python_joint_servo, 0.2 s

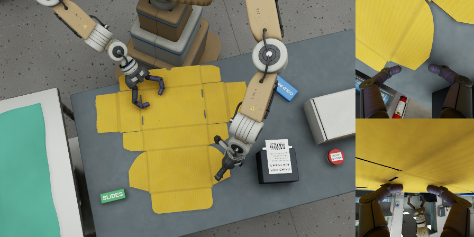R joints 69 0 -113 76 -10 -18 -6, 411 144 6, 31 71 -63, -92 40 0, 46, tips 0 -31 130, 0 32 131. L joints 84 40 -105 45 -56 5 78, 542 481 21, 27 4 -96, -90 36 -24, 55, tips 0 36 135, 0 -35 135. Torso joints 517. Base. Camera 726 375 1280, -22 -10 -97, -40 92 0
right.servo_j([1.206, -0.006, -1.965, 1.320, -0.174, -0.309, -0.112])
right.gripper.move(0.046)
right.move_thumb(0.000, -0.031, 0.130)
right.move_index(0.000, 0.032, 0.131)
left.servo_j([1.462, 0.694, -1.841, 0.778, -0.978, 0.092, 1.366])
left.gripper.move(0.055)
left.move_thumb(0.000, 0.036, 0.135)
left.move_index(0.000, -0.035, 0.135)
torso.move(0.517)
base.move(0.000, 0.000, 0.000)

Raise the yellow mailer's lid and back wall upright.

right.servo_j([1.193, -0.015, -1.977, 1.300, -0.170, -0.301, -0.123])
right.gripper.move(0.055)
right.move_thumb(0.000, -0.033, 0.132)
right.move_index(0.000, 0.040, 0.134)
left.servo_j([1.463, 0.693, -1.842, 0.776, -0.979, 0.093, 1.365])
left.gripper.move(0.054)
left.move_thumb(0.000, 0.035, 0.134)
left.move_index(0.000, -0.036, 0.136)
